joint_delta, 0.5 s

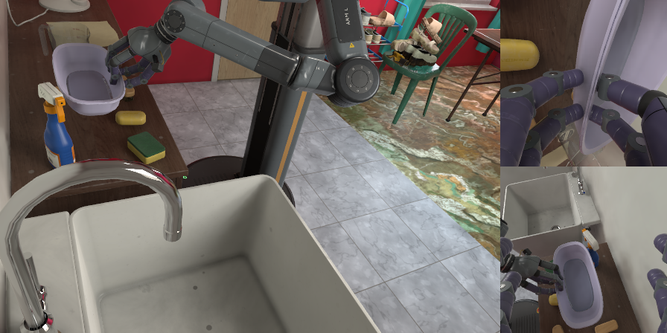R joints 49 28 -26 116 84 -88 77, 621 24 516, 14 78 -61, 98 -21 -5, 151, tips 22 -87 176, 22 87 176, -22 87 176, -22 -87 176. L joints -13 44 -10 132 -147 61 37, 518 121 170, 59 -29 -76, 80 12 58, 0, tips 22 9 175, 22 -8 175, -22 -8 175, -22 9 175. Torso joints 764. Camera 672 1078 699, -43 -64 -64, -89 42 18

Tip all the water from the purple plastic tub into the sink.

L444525531534499477513500t500480489i500530483m500529483r500469482
